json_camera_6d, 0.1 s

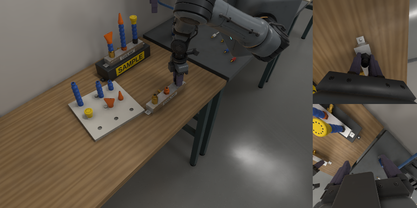R -15 -498 1187, 1 67 74, -11 -74 67, 94. L 101 -108 1111, 1 67 74, 35 70 -63, 25. Base. Camera 804, -1 -67 -74
{"right": {"position": [-0.015, -0.498, 1.187], "rotation": [-0.994, 0.087, -0.067, -0.109, -0.737, 0.667], "gripper": 0.094}, "left": {"position": [0.101, -0.108, 1.111], "rotation": [0.938, -0.265, 0.223, 0.346, 0.695, -0.630], "gripper": 0.025}, "base": [0.000, 0.000, 0.000]}

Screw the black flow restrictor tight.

{"right": {"position": [-0.015, -0.498, 1.187], "rotation": [-0.994, 0.087, -0.067, -0.109, -0.737, 0.667], "gripper": 0.094}, "left": {"position": [0.101, -0.108, 1.111], "rotation": [0.951, -0.239, 0.199, 0.310, 0.705, -0.638], "gripper": 0.014}, "base": [0.000, 0.000, 0.000]}
